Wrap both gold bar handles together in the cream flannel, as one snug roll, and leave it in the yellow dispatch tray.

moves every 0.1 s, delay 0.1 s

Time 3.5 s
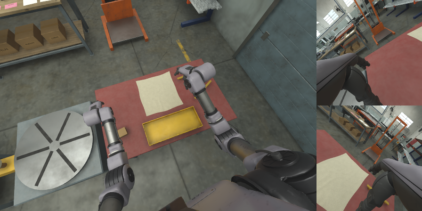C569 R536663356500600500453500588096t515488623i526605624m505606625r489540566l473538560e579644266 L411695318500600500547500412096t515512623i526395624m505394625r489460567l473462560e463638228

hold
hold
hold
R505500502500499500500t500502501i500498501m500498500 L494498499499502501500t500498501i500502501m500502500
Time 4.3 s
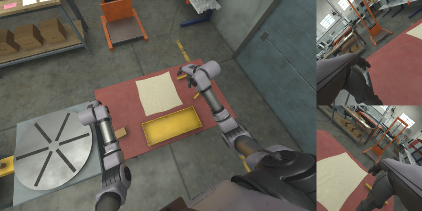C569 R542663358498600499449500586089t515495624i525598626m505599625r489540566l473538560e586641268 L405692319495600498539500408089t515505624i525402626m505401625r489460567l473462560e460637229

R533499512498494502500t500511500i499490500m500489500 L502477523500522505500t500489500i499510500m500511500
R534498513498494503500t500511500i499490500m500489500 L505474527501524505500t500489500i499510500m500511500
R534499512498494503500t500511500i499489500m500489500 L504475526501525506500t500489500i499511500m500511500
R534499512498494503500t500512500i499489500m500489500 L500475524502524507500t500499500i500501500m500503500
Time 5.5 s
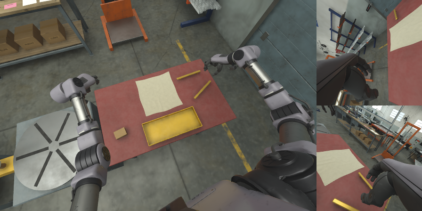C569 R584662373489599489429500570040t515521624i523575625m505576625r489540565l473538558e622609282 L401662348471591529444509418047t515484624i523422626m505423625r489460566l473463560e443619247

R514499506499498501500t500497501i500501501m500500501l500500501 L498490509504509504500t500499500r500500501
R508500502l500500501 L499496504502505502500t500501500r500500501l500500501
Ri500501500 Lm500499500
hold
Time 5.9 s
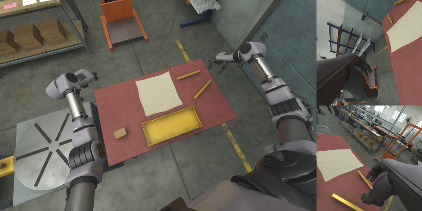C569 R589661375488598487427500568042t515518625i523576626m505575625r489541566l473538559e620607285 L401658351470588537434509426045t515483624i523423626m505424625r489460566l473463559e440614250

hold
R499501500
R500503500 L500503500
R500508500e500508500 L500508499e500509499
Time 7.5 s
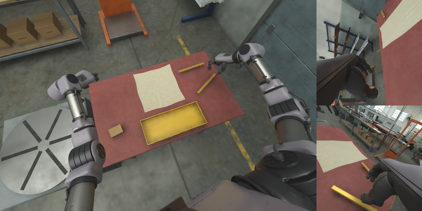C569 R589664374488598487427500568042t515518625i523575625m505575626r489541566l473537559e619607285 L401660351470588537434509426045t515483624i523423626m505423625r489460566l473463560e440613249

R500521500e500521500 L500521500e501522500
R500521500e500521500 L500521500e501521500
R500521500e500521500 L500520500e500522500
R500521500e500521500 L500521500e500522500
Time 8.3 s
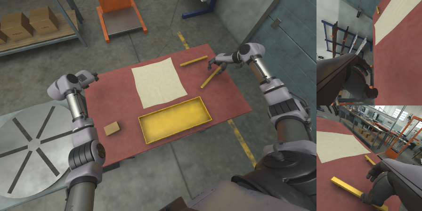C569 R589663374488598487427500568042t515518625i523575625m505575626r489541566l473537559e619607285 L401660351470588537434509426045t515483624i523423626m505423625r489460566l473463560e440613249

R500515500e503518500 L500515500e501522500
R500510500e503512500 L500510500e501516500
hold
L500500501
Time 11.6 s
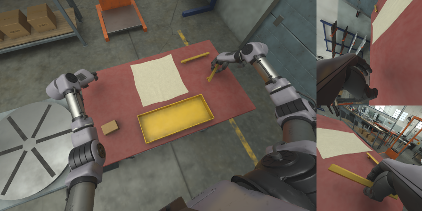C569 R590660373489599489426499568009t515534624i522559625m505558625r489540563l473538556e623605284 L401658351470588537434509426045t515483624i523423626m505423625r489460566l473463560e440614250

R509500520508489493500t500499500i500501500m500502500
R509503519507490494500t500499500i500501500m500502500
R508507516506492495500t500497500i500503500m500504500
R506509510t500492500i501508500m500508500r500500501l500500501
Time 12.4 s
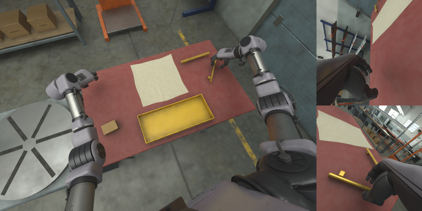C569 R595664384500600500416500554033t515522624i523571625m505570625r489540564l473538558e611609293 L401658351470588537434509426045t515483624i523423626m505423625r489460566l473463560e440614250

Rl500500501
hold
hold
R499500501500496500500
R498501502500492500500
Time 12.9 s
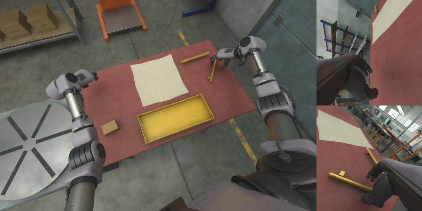C569 R595664384500600500416500554042t515518624i523576625m505575625r489540565l473537559e611609293 L401658351470588537434509426045t515483624i523423626m505423625r489460566l473463560e440614250

R496503503500488500500
R495505503500485500500
R495505503500488500500
R496504502500492500500
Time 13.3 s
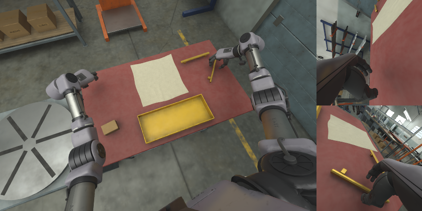C569 R594665385500600501408500540042t515518624i523576625m505575625r489540566l473537559e604608299 L401658351470588537434509426045t515483624i523423626m505423625r489460566l473463560e440614250

R498503500
hold
hold
hold
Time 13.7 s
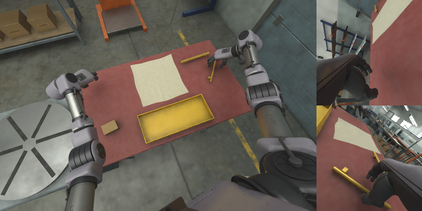C569 R593666385500600501406500533042t515518624i523576625m505575625r489540566l473537559e600607303 L401658351470588537434509426045t515483624i523423626m505423625r489460566l473463560e440614250

R500504500t500502500i500498500m500499500
R500508500t500505500i500495500m500496500
R500512500499500499500
R500513500t500504500i500495500m500496500
R499511500t500503500i500495500m500496500
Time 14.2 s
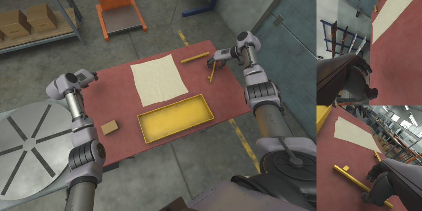C569 R593669385500600500406500533035t515522624i523572625m505572625r489540566l473537559e598607304 L401658351470588537434509426045t515483624i523423626m505423625r489460566l473463560e440614250

R500508500t500503500i499495500m500496500
Rt500503500i499495500m500496500
Rt500503500i500495500m500496500
Rt500503500i499495500m500496500
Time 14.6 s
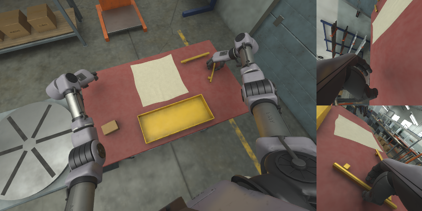C569 R593672386500600500406500533027t515525624i522567625m505568625r489540566l473537559e595606305 L401658351470588537434509426045t515483624i523423626m505423625r489460566l473463560e440614249

Rt500503500i499494499m500496500
Rt500503500i499493499m500496500
Rt500504500m500496500
Ri500495500m500496500
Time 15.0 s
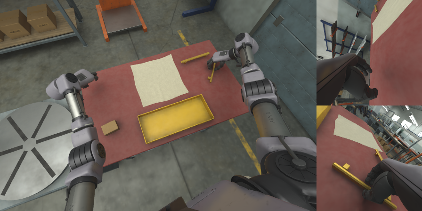C569 R593672386500600500406500533021t515528624i522564626m505563625r489540566l473537559e595606305 L401658351470588537434509426045t515483624i523423626m505423625r489460566l473463560e440614249

Rt500503500i500496500m500496500
Rt500503500i500496500m500496500
Rt500499500i500495500m500495500
Ri500495500m500495500
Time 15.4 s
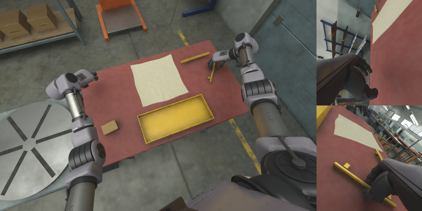C569 R593672386500600500406500533012t515531624i521558625m505558625r489540566l473537559e595606305 L401658351470588537434509426045t515483624i523423626m505423625r489460566l473463560e440614249

Ri499494500m500495500
Rm500495500
Rt500505499i500497498m500499499
R502500498t501510498i500496498m500498498r500500498l500501498
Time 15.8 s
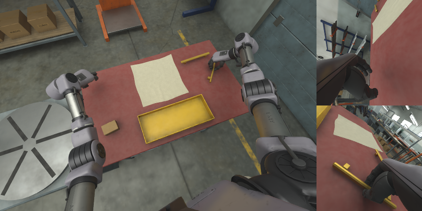C569 R593672386500600500406500533010t515529624i521555626m505554626r489540566l473537559e595606305 L401658351470588537434509426045t515483624i523423626m505423625r489460566l473463560e440614249

R502494498t501514497i500496497m500497497r500500497l500500497
R501484499t501512497
R500478501i499493497m500494497r500500497l500500498
R500480501r500500497l500500498
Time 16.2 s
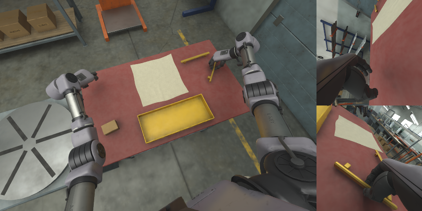C569 R593669385501600500406501533007t515532624i521554625m505554625r489540563l473538557e598607304 L401658351470588537434509426045t515483624i523423626m505423625r489460566l473463560e440614250

R500485499l500500498
R500493499i499493498r500500497l500500498
R500497500
Rr500501497l500501498
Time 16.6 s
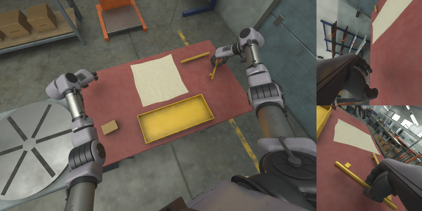C569 R593663385501600500406501533007t515532624i521554625m505553625r489540560l473538554e601607302 L401658351470588537434509426045t515483624i523423626m505423625r489460566l473463560e440614250

hold
hold
Rr500501499l500501499
R501500501
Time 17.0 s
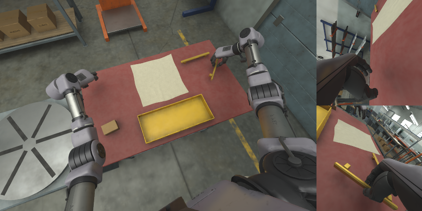C569 R593663385501600500406501533007t515532624i521554625m505553625r488541557l473538552e601606302 L401658351470588537434509426045t515483624i523423626m505423625r489460566l473463560e440614250

hold
Rm500495498r500501499l500501499
hold
hold
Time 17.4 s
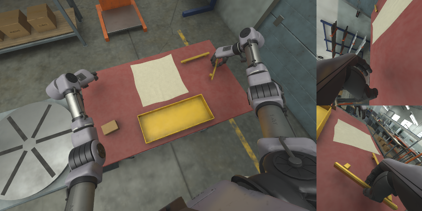C569 R593663385501600500406501533007t515532624i521554625m505553625r488542556l472539552e601606302 L401658351470588537434509426045t515483624i523423626m505423625r489460566l473463560e440614250

R493499499500503500500
R483498497500505500500
R470497494500509500500
R457496491500512500500
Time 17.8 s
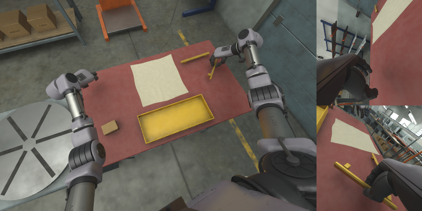C569 R590662385501600500407501536007t515532624i521554625m505553625r488543556l472540551e602609300 L401658351470588537434509426045t515483624i523423626m505423625r489460566l473463560e440614250

R449496489500514501500
R447497489500515501500
R446497490500516501500
R446497490500515500500
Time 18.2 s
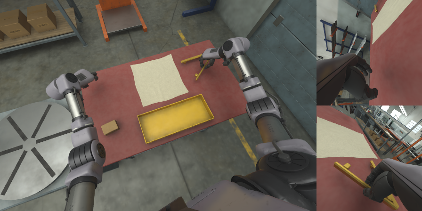C569 R570661381501600499416501554007t515532624i521554625m505553625r488543556l472540551e603618291 L401658351470588537434509426045t515483624i523423626m505423625r489460566l473463560e440614250

R446498490500515500500
R447499490500516500500
R446500490501516500500
R446500490501515500500
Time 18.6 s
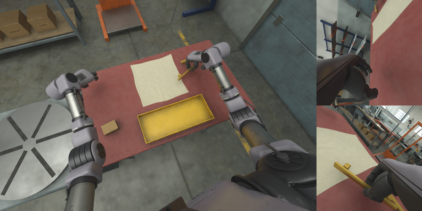C569 R548660377501600499430501571007t515532624i521554625m505553625r488543556l472540551e589630286 L401658351470588537434509426045t515483624i523423626m505423625r489460566l473463560e440614250

R446501490500515500500
R446502490500516500500
R446503489500515500500
R448504489500514499500
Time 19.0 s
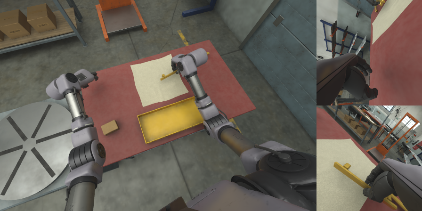C569 R525661372500600500448500586007t515532624i521554625m505553625r488543556l472540551e562639280 L401658351470588537434509426045t515483624i523423626m505423625r489460566l473463560e440614250

R454507491500512499500
R460510493500510500500
R471515495500506500500
R481518496500503500500
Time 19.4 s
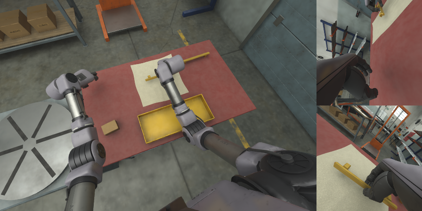C569 R505664368500600499465501594007t515532624i521554625m505553625r488543556l472540551e539638273 L401658351470588537434509426045t515483624i523423626m505423625r489460566l473463560e440614250

R490518498
R495516499
R498511500
R500507500
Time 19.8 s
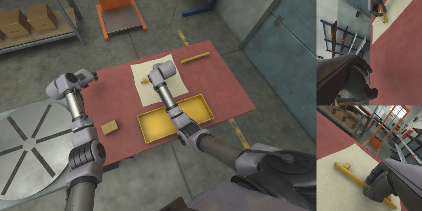C569 R499671367500600499467501595007t515532624i521554625m505553625r488543556l472540551e535638271 L401658351470588537434509426045t515483624i523423626m505423625r489460566l473463560e440614250

Rt501512497
hold
R501504498500500499500
hold
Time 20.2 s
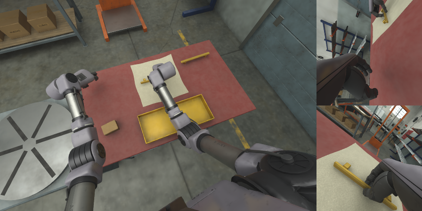C569 R499672368500600500468500595006t515531624i521553625m505553625r488543556l472540551e535638271 L401658351470588537434509426045t515483624i523423626m505423625r489460566l473463560e440614249

hold
hold
R501502499t501506498i500501499m500502499r500499502l500499502
R501498499t500495500i501508500m500512500r500499505l501498505
R501492499t500488500i502518501m500516500r500498509l500499506
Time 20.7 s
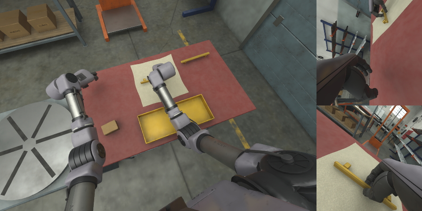C569 R499672367501600500468500595008t515532624i521554625m505554625r488542556l472539552e535638271 L401658351470588537434509426045t515483624i523423626m505423625r489460566l473463560e440614249

R503483502t500485500i502520500m500518500r500498508l500500506
R508478506t500490500m500513501r500499506l500499504
R520480513500499500500
R531485519i500502500r500500501
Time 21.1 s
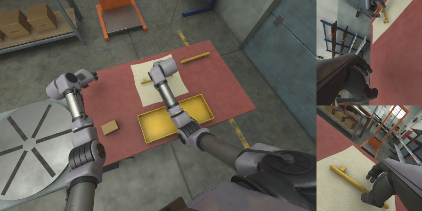C569 R501665369500600500467500595041t515518624i523575625m505574625r489540566l473538559e535638272 L401658351470588537434509426045t515483624i523423626m505423625r489460566l473463560e440614250

R541490525500499500500
R546493528
R548495530500499500500
R548495530500499500500
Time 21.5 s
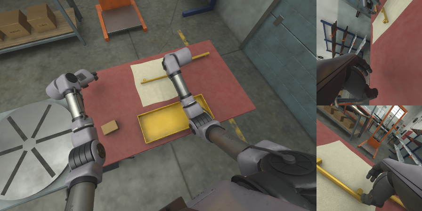C569 R519661380500600500466500594043t515518624i523576625m505575626r489540566l473537559e548636282 L401658351470588537434509426045t515483624i523423626m505423625r489460566l473463560e440614250

R548494530500499500500
R549494531500499500500
R549495530
R548495530500499500500
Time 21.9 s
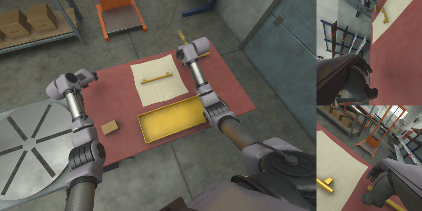C569 R537659391500600499465501594042t515518624i523575625m505575626r489540566l473537559e564630292 L401658351470588537434509426045t515483624i523423626m505423625r489460566l473463560e440614250

R545497528
R541500525501499500500
R532507519
R524512514
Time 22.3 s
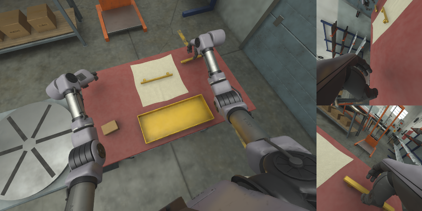C569 R558658404500600500463500593042t515518624i523575625m505575626r489540566l473537559e574621301 L401658351470588537434509426045t515483624i523423626m505423625r489460566l473463560e440614249

R513512509
R507509505
R503504502
hold
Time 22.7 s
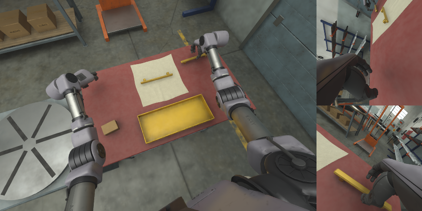C569 R563662407500600500463500593042t515518624i523575625m505575626r489540566l473537559e575617304 L401658351470588537434509426045t515483624i523423626m505423625r489460566l473463560e440614249

hold
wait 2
R502504500t500502500i500498500m500498500
R504508501t500505500i500495500m500494500
R505512501t500509500i499492500m500491500
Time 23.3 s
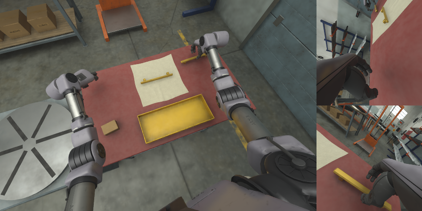C569 R564663407500600500463500593042t515518624i523575625m505575626r489540566l473537559e575617304 L401658351470588537434509426045t515483624i523423626m505423625r489460566l473463560e440614250

R503514501t500511500i499490500m500489500
R501512500t500510500i499490500m500494500
R500508500t500503500i500495500m500494500
Rt500498500m500499500
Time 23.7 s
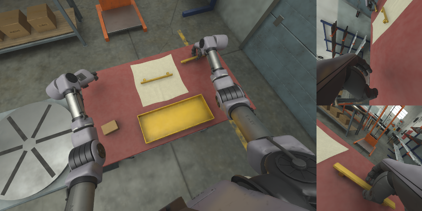C569 R565668407500600500463500593021t515529624i522565625m505564626r489540566l473537559e574616305 L401658351470588537434509426045t515483624i523423626m505423625r489460566l473463560e440614250

Rt500501499i500499499m500497499r500500499
Rt501508498i500496499m500495498r500500497l500500498
Rt501512497i500494498m500494497
Rr500500497l500500497
